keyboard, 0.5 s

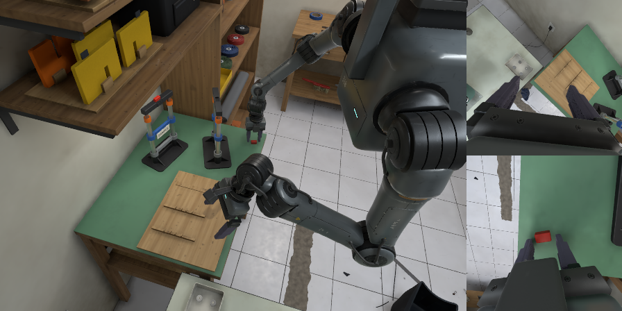R 159 1070 1138, 1 100 -5, -100 0 -6, 46. L -13 716 445, -43 90 -3, -31 -11 94, 94. Base. Camera 1088, 4 73 69, 100 -5 0

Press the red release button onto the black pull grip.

R> f4 x46
